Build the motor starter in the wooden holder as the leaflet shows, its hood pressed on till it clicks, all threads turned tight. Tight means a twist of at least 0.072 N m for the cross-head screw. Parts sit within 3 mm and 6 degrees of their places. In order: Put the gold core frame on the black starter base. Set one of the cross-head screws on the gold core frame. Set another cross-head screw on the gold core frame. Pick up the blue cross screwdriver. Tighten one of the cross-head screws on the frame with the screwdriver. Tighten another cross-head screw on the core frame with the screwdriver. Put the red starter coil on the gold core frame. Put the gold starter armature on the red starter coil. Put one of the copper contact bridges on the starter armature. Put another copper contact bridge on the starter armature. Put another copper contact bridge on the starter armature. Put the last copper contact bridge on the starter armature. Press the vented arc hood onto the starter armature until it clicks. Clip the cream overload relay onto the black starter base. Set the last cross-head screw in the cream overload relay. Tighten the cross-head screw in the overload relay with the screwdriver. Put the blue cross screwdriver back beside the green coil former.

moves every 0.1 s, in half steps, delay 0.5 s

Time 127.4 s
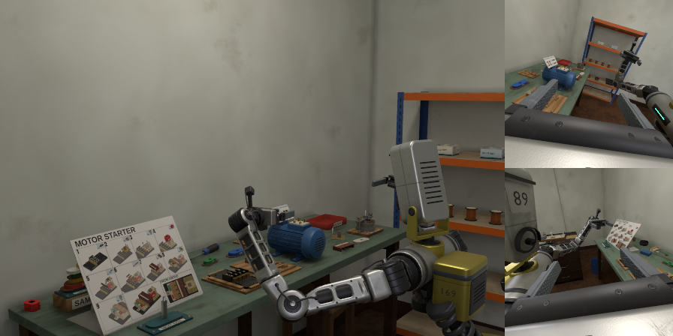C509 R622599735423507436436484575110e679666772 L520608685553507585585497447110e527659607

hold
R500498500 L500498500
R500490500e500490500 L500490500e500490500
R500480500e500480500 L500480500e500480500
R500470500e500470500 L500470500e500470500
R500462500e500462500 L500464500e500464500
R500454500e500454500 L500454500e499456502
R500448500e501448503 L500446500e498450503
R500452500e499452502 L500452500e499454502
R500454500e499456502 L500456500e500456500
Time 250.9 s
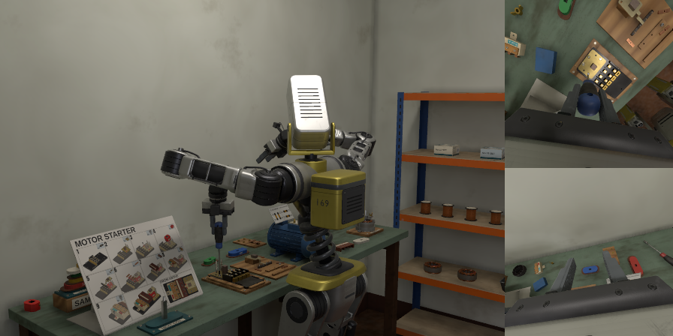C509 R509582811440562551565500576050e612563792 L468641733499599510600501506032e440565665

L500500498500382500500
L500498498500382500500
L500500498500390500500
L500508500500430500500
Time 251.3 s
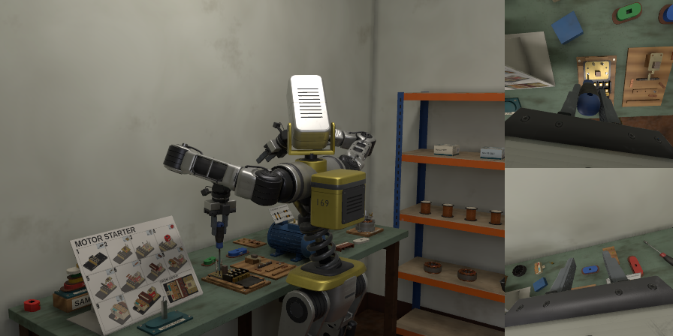C509 R509582811440562551565500576050e612563792 L468641733492599506569501573032e442561669

L500514500500480500500
L500510500500544500500
L500508500500592500500e493504487
L500508502500616500500e491506483
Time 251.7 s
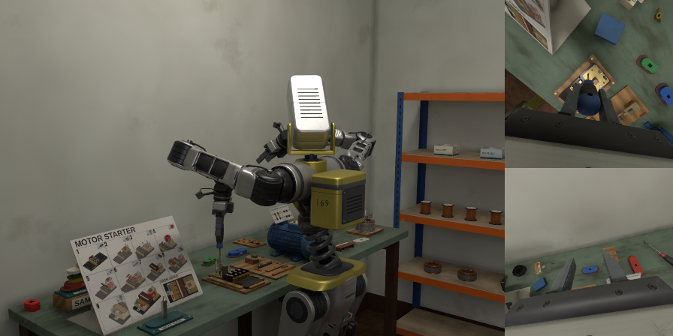C509 R509582811440562551565500576050e612563792 L467641732490599498485501599032e445559673

L500508502500620500500e488510479
L500508500500622500500e486516477
L500508500500622500500e486514475
L502508500500622500500
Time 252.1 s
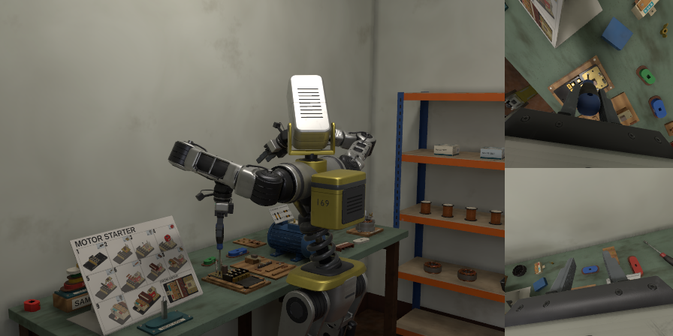C509 R509582811440562551565500576050e612563792 L468642733490599501512501599032e444560672

L502508500500622500500
L502508500500622500500
L502508500500620500500
L502508498500620500500
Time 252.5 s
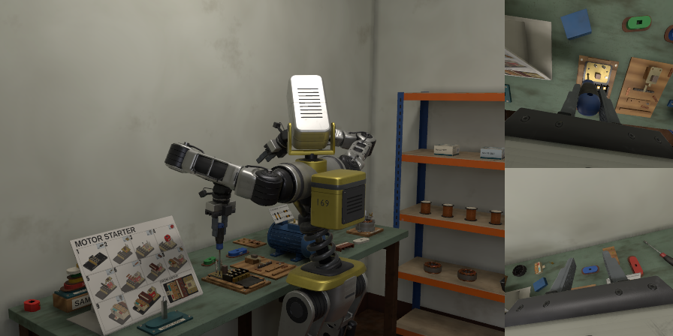C509 R509582811440562551565500576050e612563792 L468642733495599509589501545032e442562668

L502508498500622500500e496516498
L500508498500622500500e498514502
L500508498500622500500
L500508498500622500500
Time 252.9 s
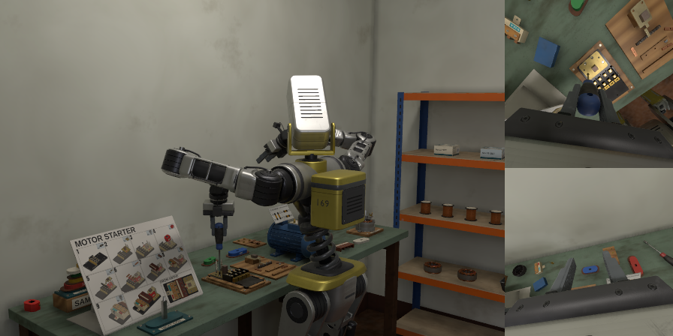C509 R509582811440562551565500576050e612563792 L468642733502599510596501472032e440566665

L500508498500622500500
L500508496502622500500
L498508496502620500500e505508516
L498508498500620500500
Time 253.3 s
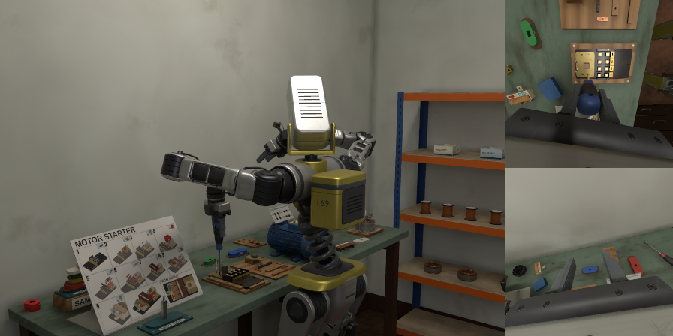C509 R509582811440562551565500576050e612563792 L469642733509599504530501405032e439569665

L498508500500622500500
L498508498500622500500
L498508498502614500500
L498508500502574500500
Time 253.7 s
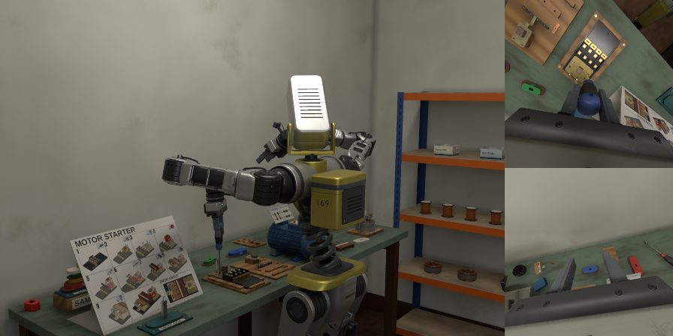C509 R509582811440562551565500576050e612563792 L469642732509600497456501410032e440571668

L498508500500530500500
hold
L500508500
L500506500
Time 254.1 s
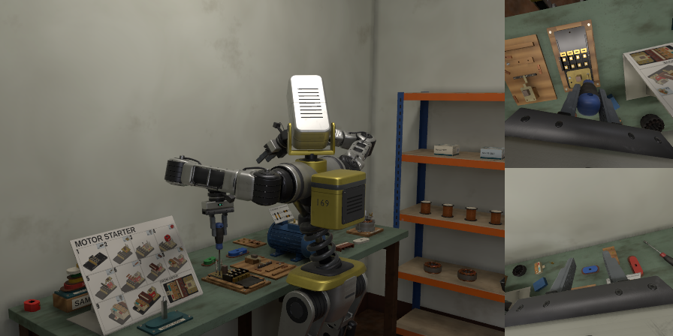C509 R509582811440562551565500576050e612563792 L468642732502600491402500481032e441573671

L500500500500496500500
L500494500500482498500
L500492500502444498500e497490490
L502494500502406500500e497486488
L502498502500388500500
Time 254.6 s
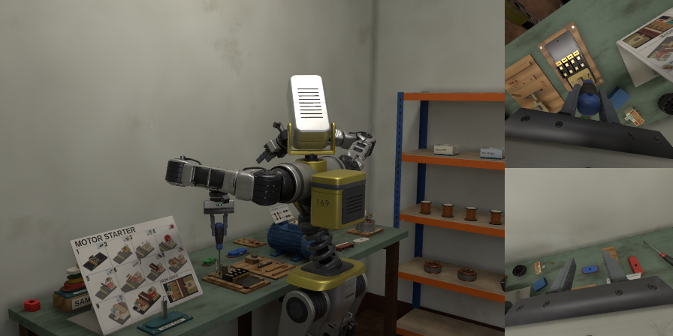C509 R509582811440562551565500576050e612563792 L468642732502599490401500486032e441573672

L502500502500384500500
L500498502500382500500
L500498500500382500500
L500500502500382498500e497486486
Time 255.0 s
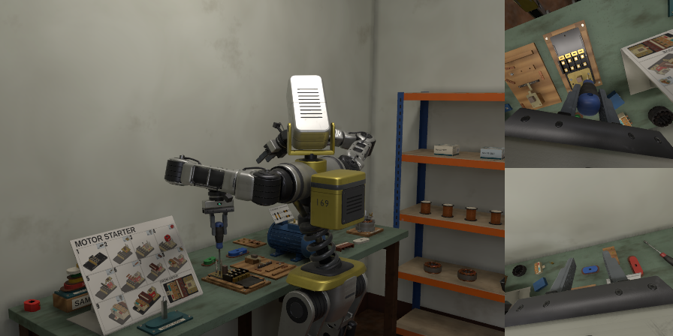C509 R509582811440562551565500576050e612563792 L468641732506600492414501450032e441571670

L500500502500382500500
L500500502500382500500
L500500502500384500500
L498500502500382500500
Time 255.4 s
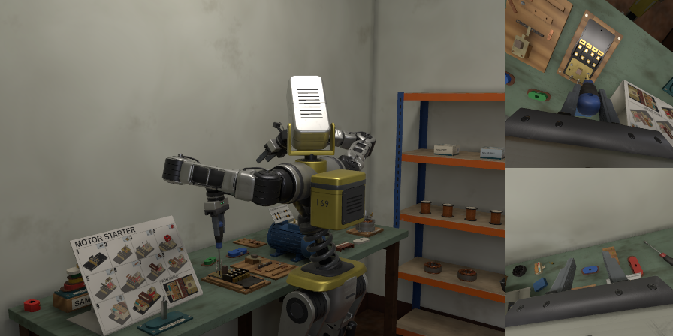C509 R509582811440562551565500576050e612563792 L469641733510600500492501400032e440570667

L498498502500382500500e506476502
L498500500500382500500
L498498500500382500500
L498500500500382500500
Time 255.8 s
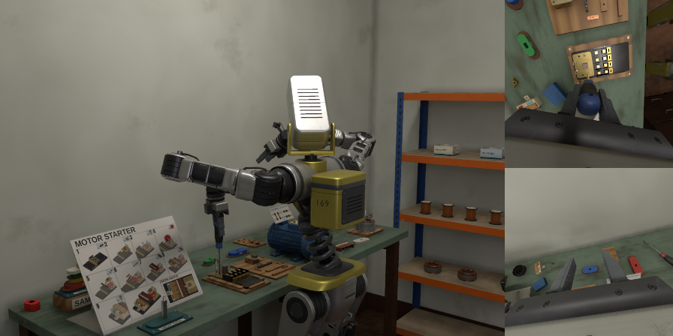C509 R509582811440562551565500576050e612563792 L469641733507599507562501421032e439567664

L498500500500382500500e511482517
L498500498500382500500
L500498498500382500500e514480521
L498500498500382500500
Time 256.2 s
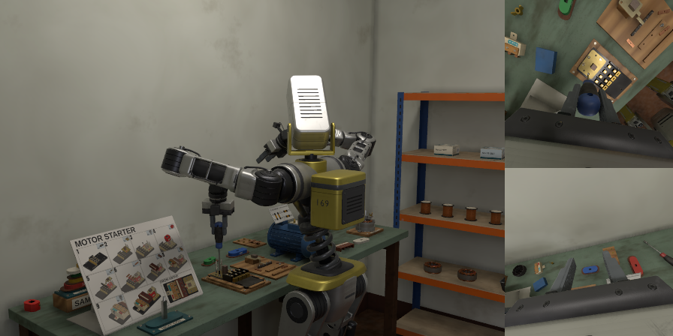C509 R509582811440562551565500576050e612563792 L468641733499599510600501496032e441563665

L498500498500382500500
L500500498500382500500
L500500498500390500500e513488519
L500508498500430500500
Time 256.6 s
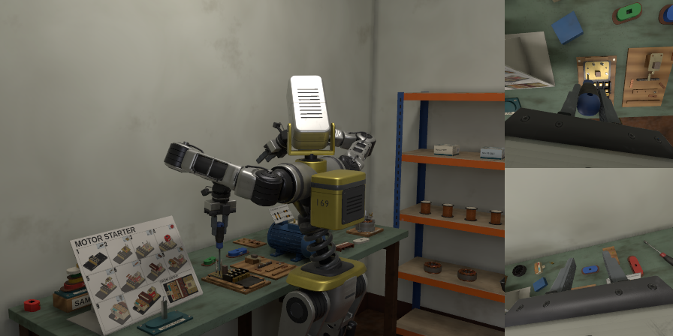C509 R509582811440562551565500576050e612563792 L468641733492599506568501573032e443559669

L500512500502482500500
L500512500500544500500
L500508502500592500500
L500508502500616500500
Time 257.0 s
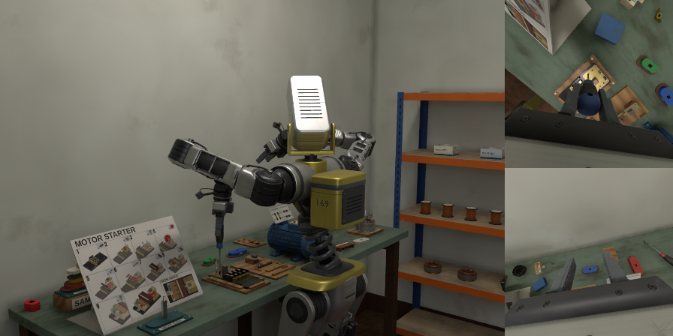C509 R509582811440562551565500576050e612563792 L468641732490599498491501600032e446557673

L500508502500620500500
L500508502500622500500e488512479
L500508500500622500500e488510477
L502508500500622500500
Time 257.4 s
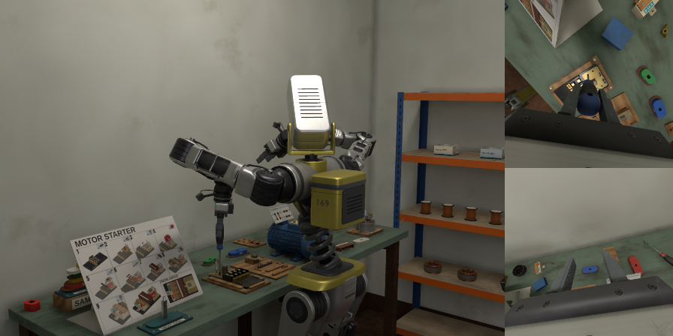C509 R509582811440562551565500576050e612563792 L468642733490599502523501597032e445558673

L502508500500622500500
L502508500500620500500
L502508500500620500500
L502508498500622500500
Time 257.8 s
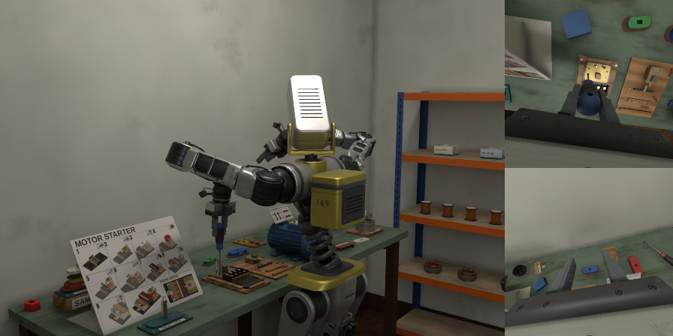C509 R509582811440562551565500576050e612563792 L468642733494599508584501555032e443560668

L500508498500622500500e494518496
L500508498500622500500e498514502
L500508498500622500500
L500508498500622500500
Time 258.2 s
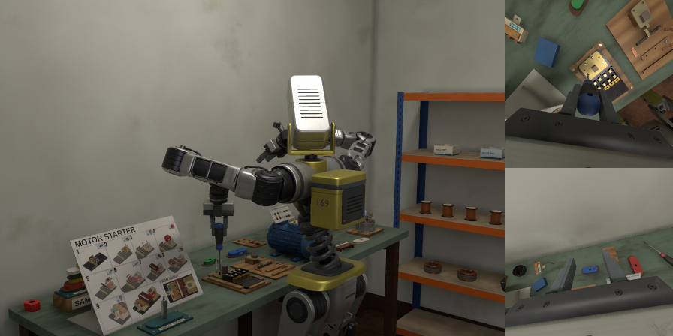C509 R509582811440562551565500576050e612563792 L468642733502600510596501472032e440564665

L500508498500622500500
L500508496502622500500
L498508496502620500500e505508516
L498508498500620500500
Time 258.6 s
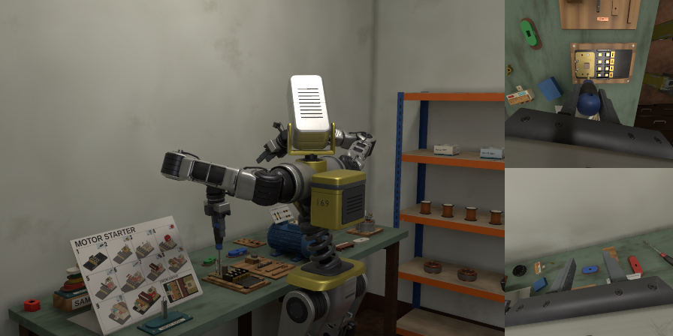C509 R509582811440562551565500576050e612563792 L469642733509599504530501405032e440568665

L498508500500622500500
L498508498500622500500
L498508498502614500500
L498508500502574500500
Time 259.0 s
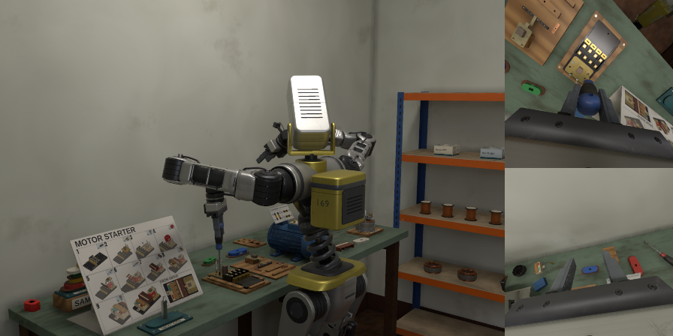C509 R509582811440562551565500576050e612563792 L468642732509599495447501415032e440571668

L498508500500530500500
hold
L500508500
L500506500
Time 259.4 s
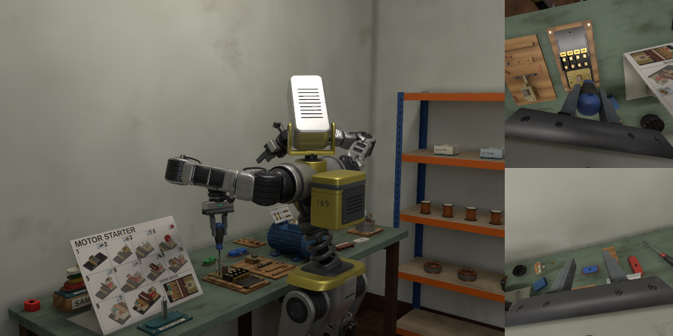C509 R509582811440562551565500576050e612563792 L468642732503600491404501474032e441572671

L500500500502496500500
L500494500502482500500
L500492500502444500500e498490494
L500494502500406500500e497486488
L500498500500388498500
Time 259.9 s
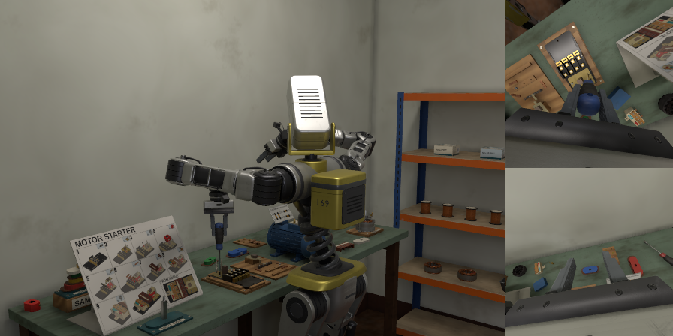C509 R509582811440562551565500576050e612563792 L468642732502599490401500486032e442572672

L502498502500384498500
L502500502500382500500
L502500502500382500500
L500500502500382500500e497486486
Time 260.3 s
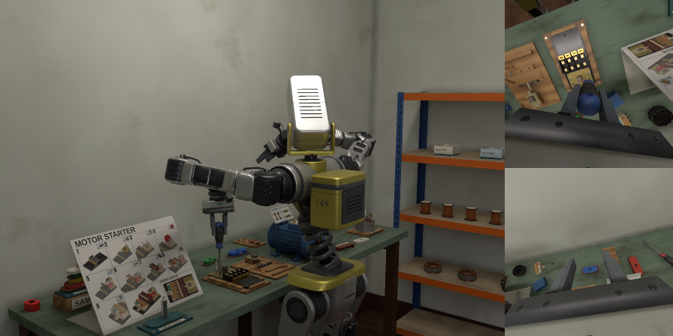C509 R509582811440562551565500576050e612563792 L468641732506600493419501441032e441571670

L500500502500382500500
L500498502500382500500
L500500502500384500500e502478494
L498498502500382500500
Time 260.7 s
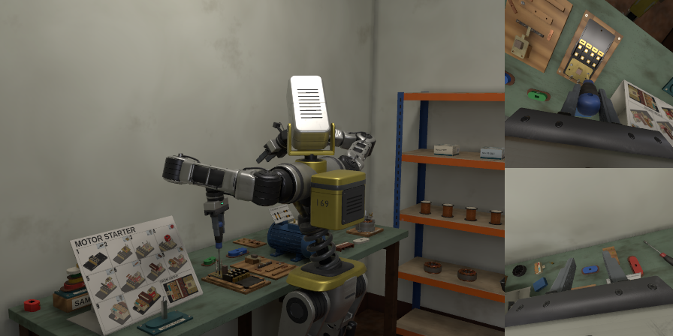C509 R509582811440562551565500576050e612563792 L469641733510600500492501400032e440570667

L498500500500382500500
L498500500500382500500
L498500500500382500500e509478511
L498498500500382500500
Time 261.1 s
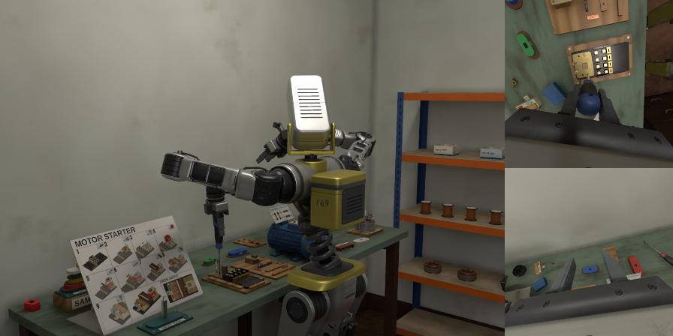C509 R509582811440562551565500576050e612563792 L468641733506600508570501428032e440566665

L498498500500382500500
L498500500500382500500e514480521
L498500500500382500500
L500500498500382500500
